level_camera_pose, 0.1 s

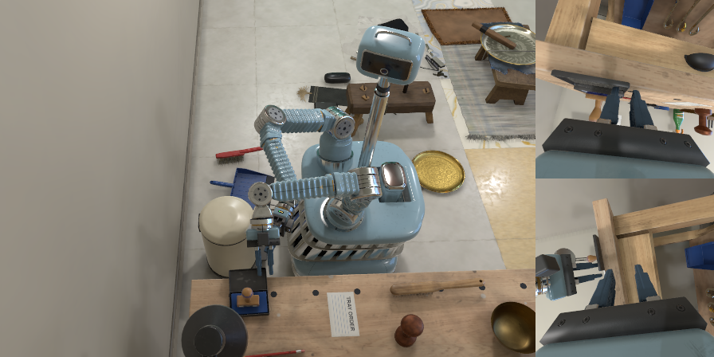R -7 1404 766, -37 0 -93, 0 100 0, 36. L -18 1304 632, 6 59 -81, 100 0 7, 22. Camera 2208, -1 80 59, 100 1 0
R498851442463500407500600500036 L495826408506559419600500507022

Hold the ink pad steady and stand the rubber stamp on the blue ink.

R498851441464500407500600500036 L496827408506559419600500507022
